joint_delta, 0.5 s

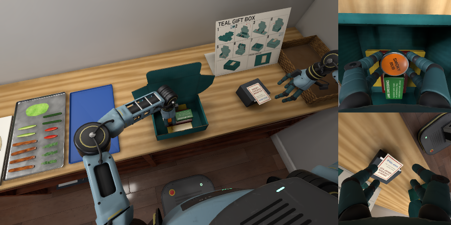R joints 118 87 -111 90 -77 90 42, 440 -481 1038, 11 20 -97, -78 62 4, 67, tips 19 -41 131, 19 42 131, -19 42 131, -19 -41 131. L joints 96 19 -111 85 -82 71 63, 492 49 914, 0 0 -100, 100 -1 0, 44, tips 19 30 131, 19 -30 131, -19 -31 131, -19 31 131. Torso joints 720. Base. Camera 171 106 1681, 41 -8 -91, -24 -97 -2

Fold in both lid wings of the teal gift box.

R483445545465706467434463t500516500i500479500m500478500r500520500 L566574544565545554485515t500508500i500493500m500493500r500507500 B500500500
